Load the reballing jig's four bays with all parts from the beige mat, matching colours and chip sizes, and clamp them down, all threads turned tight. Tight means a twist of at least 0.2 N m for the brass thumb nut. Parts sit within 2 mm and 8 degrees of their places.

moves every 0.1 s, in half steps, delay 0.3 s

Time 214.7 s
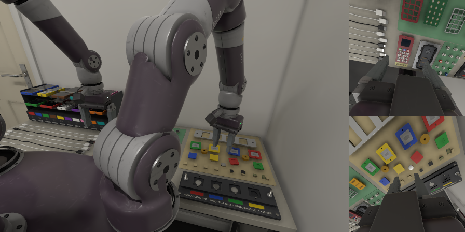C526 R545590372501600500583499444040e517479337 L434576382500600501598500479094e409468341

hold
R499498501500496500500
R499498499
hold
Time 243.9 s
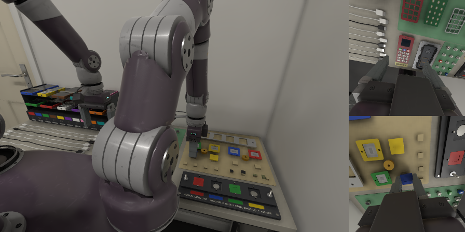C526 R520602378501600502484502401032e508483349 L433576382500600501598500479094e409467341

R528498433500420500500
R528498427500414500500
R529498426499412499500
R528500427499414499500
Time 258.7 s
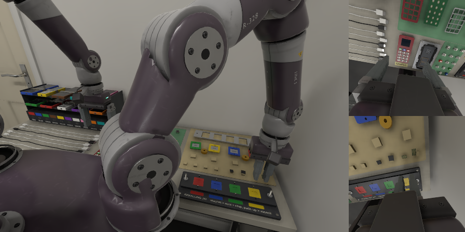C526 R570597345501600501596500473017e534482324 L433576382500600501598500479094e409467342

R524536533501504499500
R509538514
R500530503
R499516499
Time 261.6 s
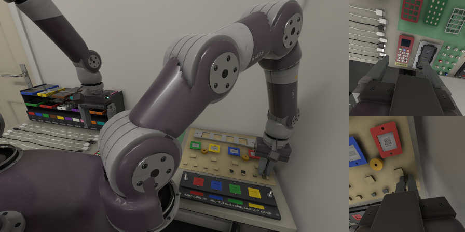C526 R581609359501600502595499469010e543497334 L434576382500600501598500479094e409467342

R499500499501500499507
hold
R497500497500500500500
R496500499
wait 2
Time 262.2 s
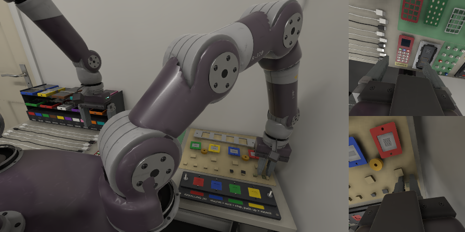C526 R581609359502600503595499469017e543497334 L434576382500600501598500479094e409467342

R496500499500500500492
hold
hold
hold
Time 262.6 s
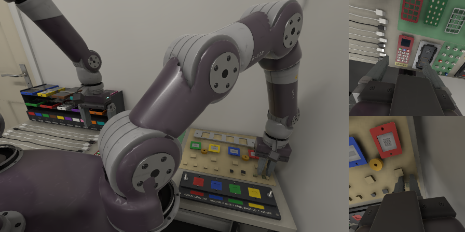C526 R581609359502600502595499469017e543497334 L434576382500600501598500479094e409467342

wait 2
R499492499
R499484499
R500476497
R503474494
R505482491497498500500
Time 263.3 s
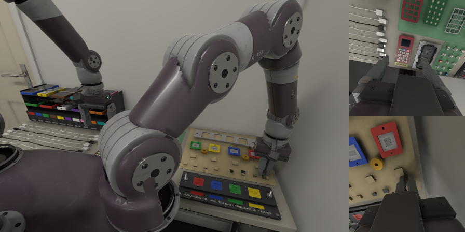C526 R581608359501600502595499469010e543497334 L434576382500600501598500479094e409467342

R507492490
R505502491499498501500
R503506494499498501500
R500508497
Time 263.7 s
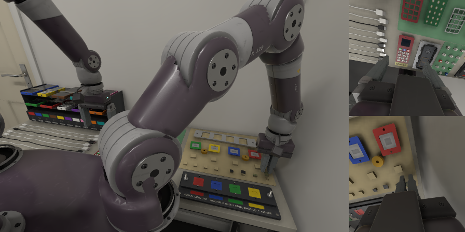C526 R582604358501600501595499470010e542494333 L434576382500600501598500479094e409467342

R499508499
R499506499
R499504499
hold
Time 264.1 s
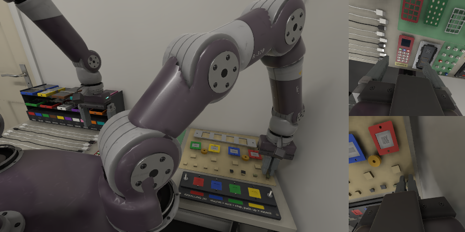C526 R583606357501600500596499471010e543496333 L433576382500600501598500479094e409467342

hold
hold
R499498499500500500507
hold
hold
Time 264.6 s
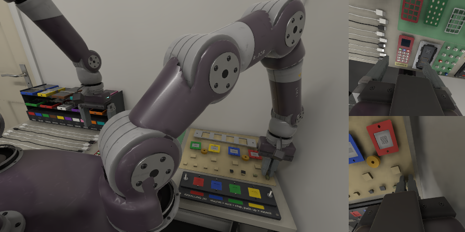C526 R583607357501600500596499471010e544497333 L434576382500600501598500479094e409467342

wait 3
R499486499
R498474496
R495464487
R491462475
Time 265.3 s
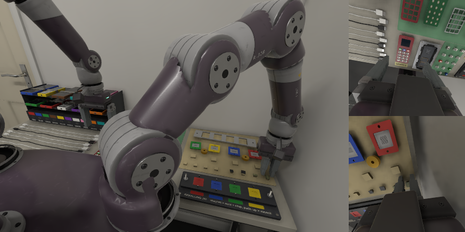C526 R583607357501600500596499471017e544497333 L434576382500600501598500479094e409467342

R488472464
R486488462
R489506471
R491520483
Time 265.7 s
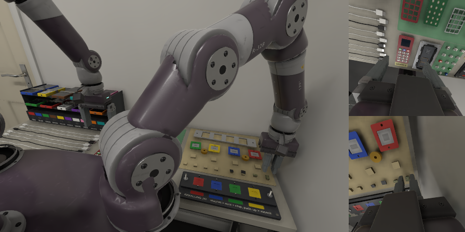C526 R582601355501600500596499471017e541492331 L434576382500600501598500479094e409467342

R496522493
R497518497
R499508499
hold
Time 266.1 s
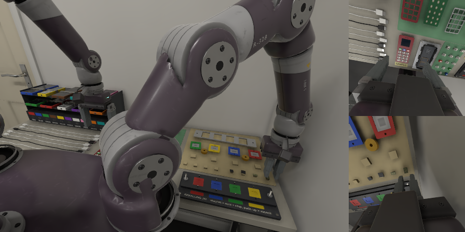C526 R580602349501600500596499471017e541490328 L434576382500600501598500479094e409467342

hold
hold
hold
hold
hold
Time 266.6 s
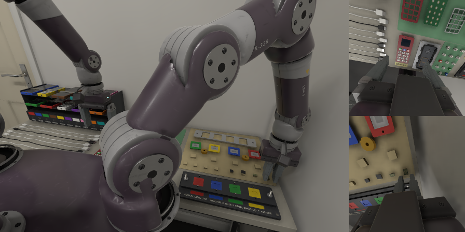C526 R580604349501600500596499471017e542492328 L434576382500600501598500479094e409467342

R499500499
R499504499
R499508499
R497510497
R497508497
R499504499
hold
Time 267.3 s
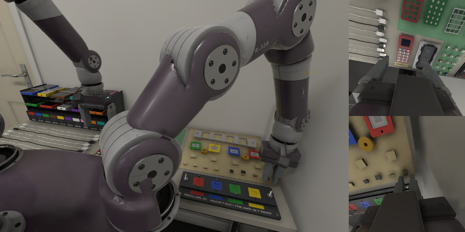C526 R580606349501600500596499471017e543493329 L434576382500600501598500479094e409467342

R497500500
hold
hold
hold
